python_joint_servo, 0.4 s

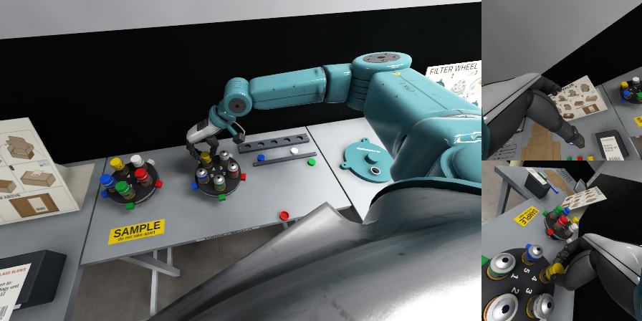R joints 79 47 -93 104 79 -42 -5, 470 -128 130, 1 1 -100, 49 87 1, 18, tips 15 28 124, 25 60 125, 5 61 125. L joints 108 58 -49 97 80 -112 33, 444 351 529, 0 0 -100, -100 0 0, 96, tips 15 12 123, 21 -106 124, 4 -106 125. Torso joints 392. Base. Head -31 54. Camera 103 -38 589, 51 -31 -81, -52 -85 0
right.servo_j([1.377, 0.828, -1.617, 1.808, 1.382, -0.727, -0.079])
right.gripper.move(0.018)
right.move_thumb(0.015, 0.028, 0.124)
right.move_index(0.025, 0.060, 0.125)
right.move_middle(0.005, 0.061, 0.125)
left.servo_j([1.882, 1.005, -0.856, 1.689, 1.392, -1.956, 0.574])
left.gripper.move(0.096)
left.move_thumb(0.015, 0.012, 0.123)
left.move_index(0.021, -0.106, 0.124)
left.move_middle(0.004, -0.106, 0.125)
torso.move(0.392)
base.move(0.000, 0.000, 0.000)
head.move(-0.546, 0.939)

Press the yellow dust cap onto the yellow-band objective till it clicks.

right.servo_j([1.377, 0.827, -1.616, 1.809, 1.385, -0.737, -0.077])
right.gripper.move(0.003)
right.move_thumb(0.018, 0.061, 0.110)
right.move_index(0.021, 0.044, 0.119)
right.move_middle(0.005, 0.044, 0.117)
left.servo_j([1.884, 1.003, -0.857, 1.687, 1.391, -1.957, 0.573])
head.move(-0.543, 0.938)
